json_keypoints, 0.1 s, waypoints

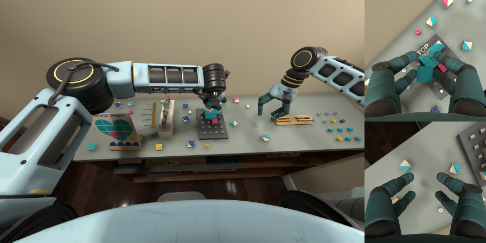R 439 -391 139, -21 13 -97, 52 85 0, 36, tips 19 -26 131, 19 26 131, -19 26 131, -19 -26 131. L 508 -161 156, 45 -25 -86, -67 -73 -13, 25, tips 19 21 131, 19 -20 131, -19 -21 131, -19 21 131. Base. Head -3 56. Camera 125 -6 572, 55 -3 -83, -5 -100 0
{"right": {"points": [464.4, -406.8, 255.5, 424.4, -414.6, 139.3, 453.5, -367.0, 139.4], "thumb": [18.6, -25.8, 131.0], "index": [18.6, 26.2, 131.0], "middle": [-18.6, 26.2, 131.1], "ring": [-18.6, -26.0, 131.3]}, "left": {"points": [453.7, -130.5, 258.5, 492.7, -176.9, 152.6, 522.3, -144.2, 158.5], "thumb": [18.6, 20.5, 131.0], "index": [18.6, -20.2, 130.6], "middle": [-18.6, -21.4, 130.9], "ring": [-18.6, 20.9, 130.7]}, "base": [0.0, 0.0, 0.000], "head": [-0.050, 0.980]}

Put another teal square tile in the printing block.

{"right": {"points": [464.6, -406.5, 255.5, 424.5, -414.5, 139.2, 453.7, -366.9, 139.3], "index": [18.6, 26.3, 131.0], "middle": [-18.6, 25.6, 131.2], "ring": [-18.6, -26.0, 131.4]}, "left": {"points": [465.9, -149.0, 210.9, 484.2, -217.9, 111.8, 525.8, -203.2, 119.3], "thumb": [18.6, 20.6, 131.0], "index": [18.6, -20.5, 130.7], "middle": [-18.6, -17.2, 129.6], "ring": [-18.6, 16.4, 129.4]}, "base": [-0.2, 0.0, 0.000]}
